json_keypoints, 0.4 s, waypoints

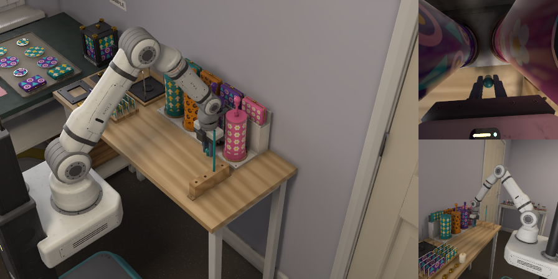R 557 -83 35, 1 0 -100, 0 -100 0, 23. Base. Camera -421 -1155 1359, 51 56 -66, 74 -67 0
{"arm": {"points": [555.5, -83.2, 155.3, 556.5, -62.0, 35.3, 556.7, -104.7, 35.4]}, "base": [0.0, 0.0, 0.000]}

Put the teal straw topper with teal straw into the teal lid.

{"arm": {"points": [522.3, -111.0, 297.0, 523.3, -91.7, 177.0, 523.4, -130.6, 177.0]}, "base": [0.1, 0.0, 0.000]}
